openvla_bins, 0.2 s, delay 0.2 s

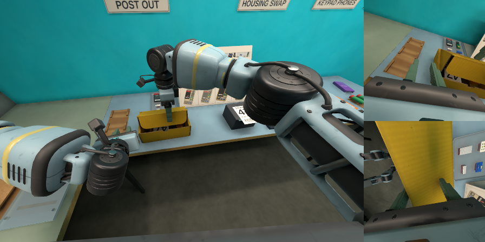R -57 -35 509, 2 74 67, -19 -66 73, 74. L -216 37 447, -28 -33 90, 95 -21 22, 30. Base. Head -3 47. Camera 1262, 0 -68 -73

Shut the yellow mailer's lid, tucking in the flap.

129 136 127 129 128 128 164 125 117 134 101 136 125 32 128 128 128 128 128
